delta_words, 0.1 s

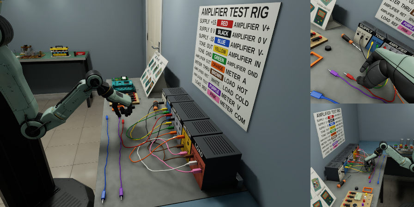R -169 504 895, -6 99 16, 98 2 21, 7, tips 19 38 149, 21 75 150, 8 52 90, -14 48 80. Base. Camera 576, 0 44 90, 100 -1 0

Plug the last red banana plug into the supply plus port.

R left 2 down 9 tipaway 2 cw 3 tipleft 1 open 1t500500500i500500500m500500500r500500500
